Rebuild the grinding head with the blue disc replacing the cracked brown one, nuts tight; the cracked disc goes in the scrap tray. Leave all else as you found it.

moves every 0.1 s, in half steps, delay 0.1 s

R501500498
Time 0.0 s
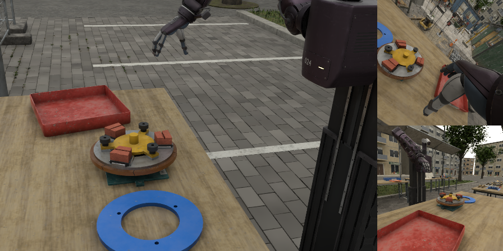C524 R488581572500600500406500467081t513490603i518589604m503590605r489590602l476588586e554498612

R502506496
R502520496e499520502
R501536498e502536501
R501546498e502548501
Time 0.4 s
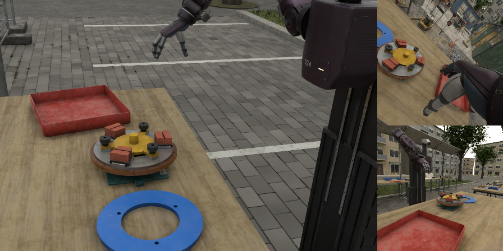C524 R488584572500600500406500466081t513490603i518589604m503590605r489590602l476588586e553500613

R501546498e501548503
R502538496e503540499
R503524497e503524497
hold
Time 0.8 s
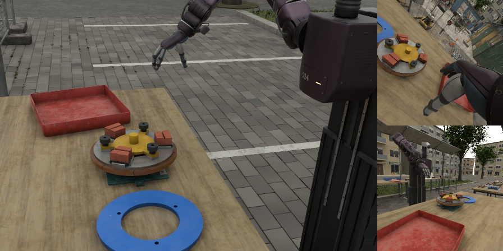C524 R488593572500600500406500467081t513490603i518589604m503590605r489590602l476588586e553509613

hold
hold
hold
B500500499
B503502492
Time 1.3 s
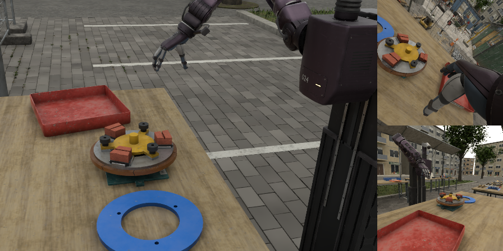C524 R488593572500600500406500466081t513490603i518589604m503590605r489590602l476588586e554510613

B508504479
B513507463
B518509450
B522511439
